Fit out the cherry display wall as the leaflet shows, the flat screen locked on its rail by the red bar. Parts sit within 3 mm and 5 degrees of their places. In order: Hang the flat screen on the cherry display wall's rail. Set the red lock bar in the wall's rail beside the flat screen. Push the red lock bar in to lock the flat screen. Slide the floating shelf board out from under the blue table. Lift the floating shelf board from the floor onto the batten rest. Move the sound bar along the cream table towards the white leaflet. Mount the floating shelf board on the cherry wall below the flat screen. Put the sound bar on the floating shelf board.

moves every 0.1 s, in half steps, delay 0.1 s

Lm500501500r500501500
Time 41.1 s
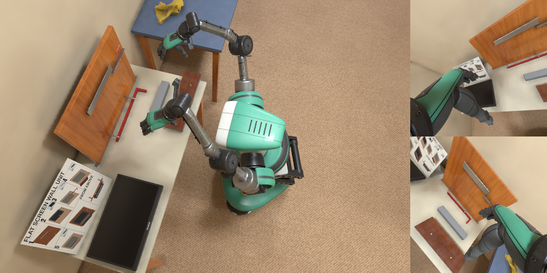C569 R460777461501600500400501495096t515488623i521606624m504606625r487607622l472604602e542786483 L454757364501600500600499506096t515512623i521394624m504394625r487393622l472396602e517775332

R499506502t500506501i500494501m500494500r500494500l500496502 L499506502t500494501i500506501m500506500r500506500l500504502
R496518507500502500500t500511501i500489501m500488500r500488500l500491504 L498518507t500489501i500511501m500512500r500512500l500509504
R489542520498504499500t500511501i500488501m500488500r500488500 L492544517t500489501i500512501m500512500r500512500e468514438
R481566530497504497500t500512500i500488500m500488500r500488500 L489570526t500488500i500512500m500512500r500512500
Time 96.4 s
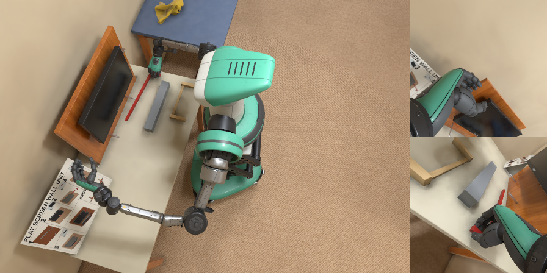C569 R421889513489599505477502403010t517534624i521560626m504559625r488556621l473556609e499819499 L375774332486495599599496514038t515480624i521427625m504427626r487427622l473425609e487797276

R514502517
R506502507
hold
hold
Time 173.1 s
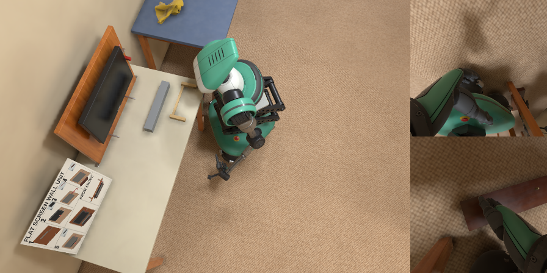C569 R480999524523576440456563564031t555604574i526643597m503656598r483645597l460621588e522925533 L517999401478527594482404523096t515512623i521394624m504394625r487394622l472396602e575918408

R516500499502476498500m501497504
R516502499502476498500m502497504
R516502499503476496500m503497505
R516500499503476496500m503495506l500502497
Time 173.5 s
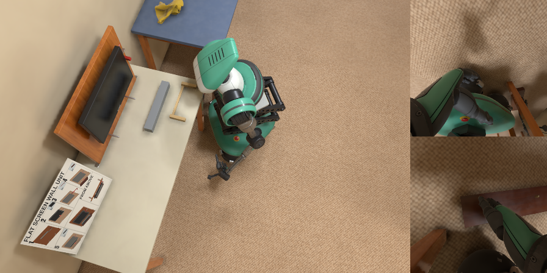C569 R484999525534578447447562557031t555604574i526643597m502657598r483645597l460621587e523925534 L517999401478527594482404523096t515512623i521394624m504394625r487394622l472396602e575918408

R516500501503476496500m503494507
R512502500502478498500m503493508
R510502500500484498500m503493508
R507500497m504493508
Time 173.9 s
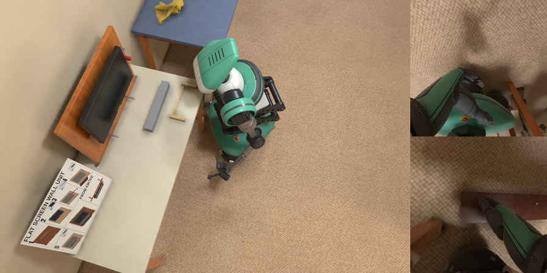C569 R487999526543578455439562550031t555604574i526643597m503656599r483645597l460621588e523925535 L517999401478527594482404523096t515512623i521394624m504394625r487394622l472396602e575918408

Rm504493508
R501500496498498500500m503493508
hold
hold
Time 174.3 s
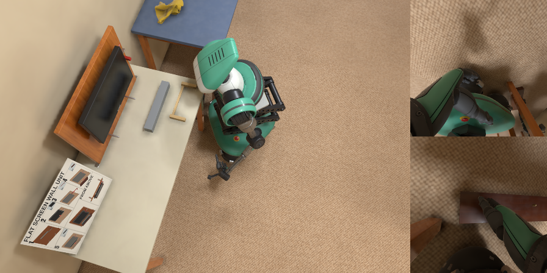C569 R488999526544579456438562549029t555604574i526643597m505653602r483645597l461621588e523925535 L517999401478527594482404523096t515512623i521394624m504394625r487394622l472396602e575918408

hold
R501500496498500498500
hold
R500500498 B498501500
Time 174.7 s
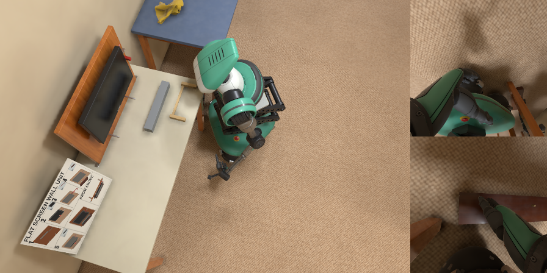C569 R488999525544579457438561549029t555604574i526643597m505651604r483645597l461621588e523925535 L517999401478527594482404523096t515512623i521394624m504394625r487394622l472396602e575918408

B496503500
Rm501497503 B493504500
Rm500497502 B491505500
B490507500
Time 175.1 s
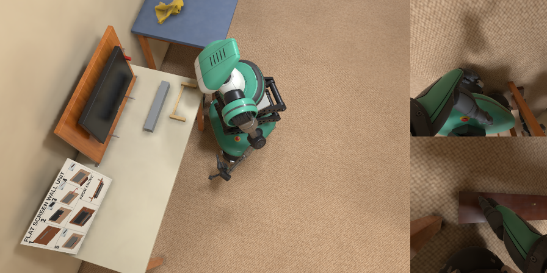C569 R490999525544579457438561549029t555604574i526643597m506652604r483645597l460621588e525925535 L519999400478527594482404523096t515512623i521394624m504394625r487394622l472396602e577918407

Rm499498501 B489508500
Rm499498502 B488508500
Rm498498502 B487508500
B487508500
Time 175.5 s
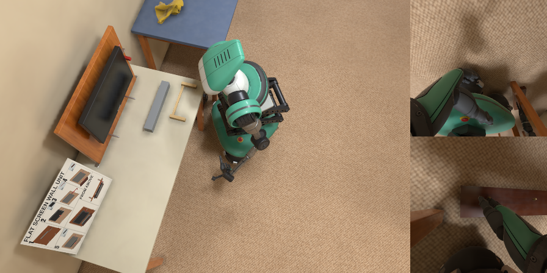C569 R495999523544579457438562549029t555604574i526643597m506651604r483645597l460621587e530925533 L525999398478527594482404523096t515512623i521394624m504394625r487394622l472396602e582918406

B487508500
Rm498498502 B489507500
B490506500
Rm498499501 B492505500
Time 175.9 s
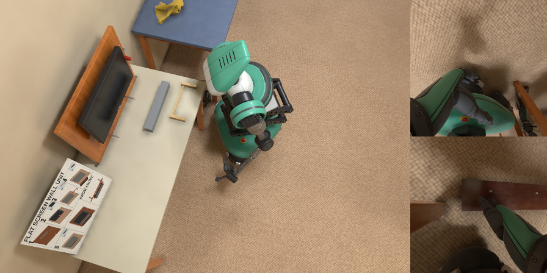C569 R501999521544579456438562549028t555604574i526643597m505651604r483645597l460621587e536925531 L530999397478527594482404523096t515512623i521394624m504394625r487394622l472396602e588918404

B494504500
Rm499499501
hold
Rm500500501 B499501500
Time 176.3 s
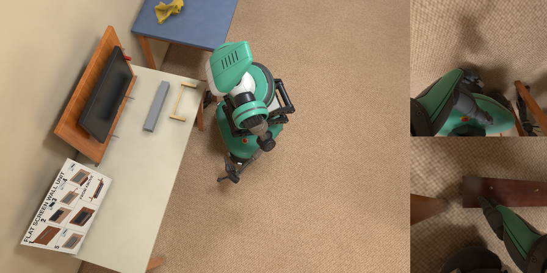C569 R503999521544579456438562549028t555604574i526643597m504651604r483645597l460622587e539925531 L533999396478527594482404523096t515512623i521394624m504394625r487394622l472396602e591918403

B496503500
B494506500
Rm500501499 B493507500
Rm500501499 B491508500
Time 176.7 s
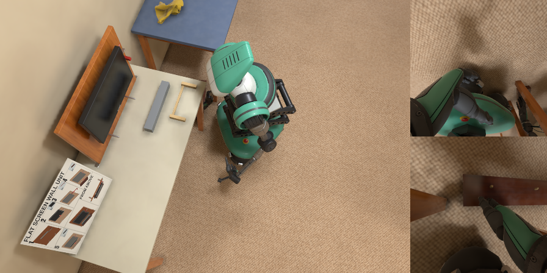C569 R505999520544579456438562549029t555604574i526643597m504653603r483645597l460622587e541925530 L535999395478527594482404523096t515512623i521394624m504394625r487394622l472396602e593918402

B490509500
B489510499
B489511499
B489511500
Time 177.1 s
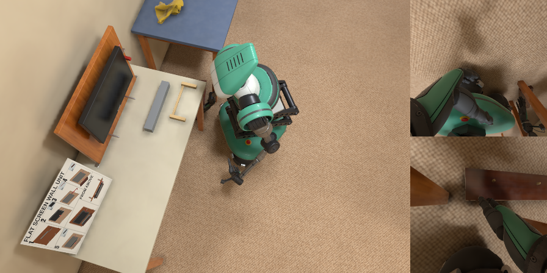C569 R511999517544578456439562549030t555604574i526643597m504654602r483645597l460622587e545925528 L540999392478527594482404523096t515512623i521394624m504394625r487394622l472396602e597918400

B489511500
Rl500502497 B490510500
B491509500
R500500500 B492507500
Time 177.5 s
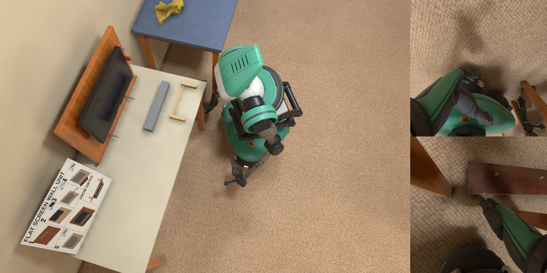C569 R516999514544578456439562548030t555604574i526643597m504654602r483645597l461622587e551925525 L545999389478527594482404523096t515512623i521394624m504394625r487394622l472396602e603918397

B493506500
B495504500
hold
B499501500
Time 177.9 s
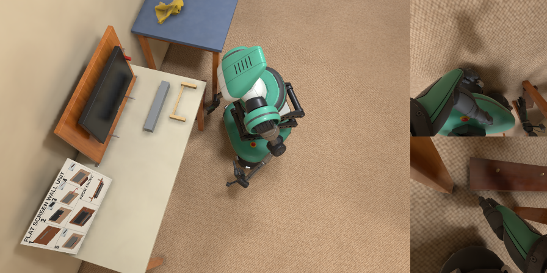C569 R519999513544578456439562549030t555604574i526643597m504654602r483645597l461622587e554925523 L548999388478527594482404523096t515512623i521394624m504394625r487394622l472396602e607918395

B499502500
B498504500
B496506500
B495508500
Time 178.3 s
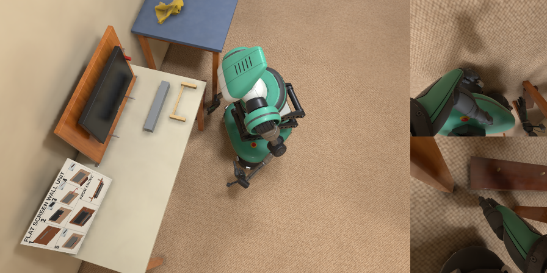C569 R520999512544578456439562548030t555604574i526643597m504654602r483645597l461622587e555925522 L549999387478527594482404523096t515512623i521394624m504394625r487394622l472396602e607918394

B494510500
B493512500
B492513500
B492513500
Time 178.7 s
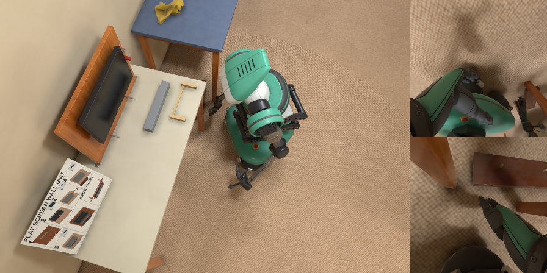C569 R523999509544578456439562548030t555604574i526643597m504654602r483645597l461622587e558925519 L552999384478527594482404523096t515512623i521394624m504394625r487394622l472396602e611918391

B492513500
B492513500
B492513500
B492512500
